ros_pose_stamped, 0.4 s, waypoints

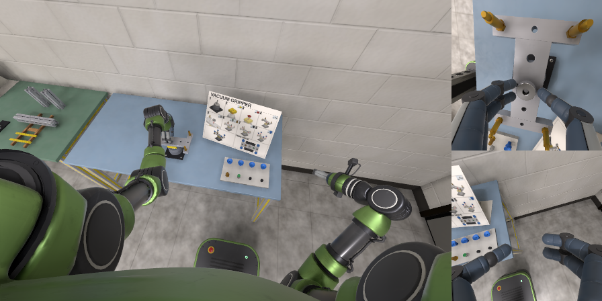R 443 -330 332, 59 -13 -80, -20 -98 1, 44, tips 0 -31 129, 12 30 131, -12 30 131. L 630 422 134, -14 -1 -99, 99 8 -14, 33, tips 0 26 145, 12 -25 146, -12 -24 147. Base. Camera 101 12 969, 51 9 -85, 18 -98 0
right_pose: {position: {x: 0.4428, y: -0.3295, z: 0.3317}, orientation: {x: 0.943, y: -0.096, z: 0.318, w: 0.036}}
right_gripper: {position: 0.0438}
right_thumb: {thumb_x: 0.0000, thumb_y: -0.0309, thumb_z: 0.1293}
right_index: {index_x: 0.0115, index_y: 0.0299, index_z: 0.1308}
right_middle: {middle_x: -0.0115, middle_y: 0.0301, middle_z: 0.1310}
left_pose: {position: {x: 0.6302, y: 0.4217, z: 0.1344}, orientation: {x: -0.676, y: -0.733, z: 0.053, w: 0.048}}
left_gripper: {position: 0.0334}
left_thumb: {thumb_x: 0.0000, thumb_y: 0.0259, thumb_z: 0.1452}
left_index: {index_x: 0.0115, index_y: -0.0249, index_z: 0.1463}
left_middle: {middle_x: -0.0115, middle_y: -0.0243, middle_z: 0.1466}
base: {forward: 0.0000, left: 0.0000, turn_left: 0.000}

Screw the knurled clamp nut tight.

right_pose: {position: {x: 0.4431, y: -0.3290, z: 0.3317}, orientation: {x: 0.942, y: -0.091, z: 0.321, w: 0.032}}
right_gripper: {position: 0.0437}
right_thumb: {thumb_x: 0.0000, thumb_y: -0.0307, thumb_z: 0.1292}
right_index: {index_x: 0.0115, index_y: 0.0300, index_z: 0.1308}
right_middle: {middle_x: -0.0115, middle_y: 0.0302, middle_z: 0.1310}
left_pose: {position: {x: 0.6307, y: 0.4217, z: 0.1326}, orientation: {x: -0.631, y: -0.773, z: 0.052, w: 0.042}}
left_gripper: {position: 0.0200}
left_thumb: {thumb_x: 0.0000, thumb_y: 0.0151, thumb_z: 0.1429}
left_index: {index_x: 0.0115, index_y: -0.0162, index_z: 0.1450}
left_middle: {middle_x: -0.0115, middle_y: -0.0148, middle_z: 0.1445}
base: {forward: 0.0001, left: 0.0002, turn_left: 0.000}
